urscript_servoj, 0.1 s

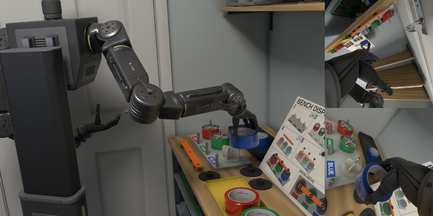R joints -50 28 61 98 75 -51 -31, 176 -629 148, 7 -3 -100, 93 -36 8, 81, tips 14 -13 102, 18 96 100, 3 97 102, -11 93 100, -24 87 86. L joints -21 10 -36 92 137 -60 57, 250 -72 204, 28 -39 88, -1 91 41, 81, tips 13 10 103, 18 -89 104, 3 -90 105, -11 -90 102, -24 -88 86. Torso joints 919. Base. Camera -1088 -735 607, 92 29 -27, 28 -96 -7
servoj([-0.8692, 0.4865, 1.0717, 1.7027, 1.3005, -0.8958, -0.5433]) # right
rq_move(0) # right
set_thumb([0.014, -0.013, 0.102]) # right
set_index([0.018, 0.096, 0.100]) # right
set_middle([0.003, 0.097, 0.102]) # right
set_ring([-0.011, 0.093, 0.100]) # right
set_little([-0.024, 0.087, 0.086]) # right
servoj([-0.3608, 0.1804, -0.6211, 1.5998, 2.3994, -1.0434, 0.9909]) # left
rq_move(0) # left
set_thumb([0.013, 0.010, 0.103]) # left
set_index([0.018, -0.089, 0.104]) # left
set_middle([0.003, -0.090, 0.105]) # left
set_ring([-0.011, -0.090, 0.102]) # left
set_little([-0.024, -0.088, 0.086]) # left
set_torso([0.919])
set_base([0.000, 0.000, 0.0000])

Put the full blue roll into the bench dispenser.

servoj([-0.7735, 0.4453, 1.0007, 1.9234, 0.8732, -0.9511, -0.0181]) # right
set_thumb([0.010, 0.008, 0.105]) # right
set_index([0.018, 0.078, 0.106]) # right
set_middle([0.003, 0.084, 0.104]) # right
set_ring([-0.010, 0.087, 0.102]) # right
servoj([-0.3612, 0.1810, -0.6212, 1.6012, 2.3990, -1.0422, 0.9919]) # left
set_base([0.000, 0.000, -0.0004])
